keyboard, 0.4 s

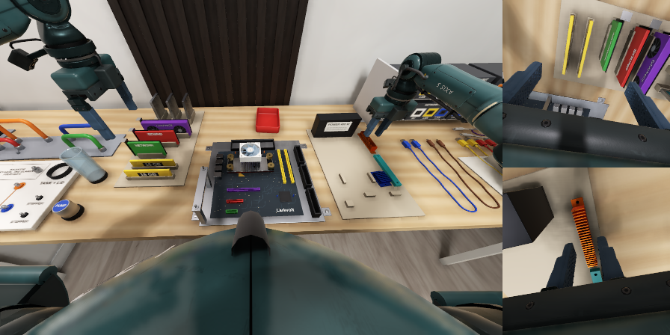R 429 371 473, 0 100 0, 100 0 4, 30. L -318 235 354, 0 100 0, -3 0 100, 110. Base. Head 0 50. Camera 427, 0 77 64, 100 0 0

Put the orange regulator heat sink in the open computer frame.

R> f21 s2
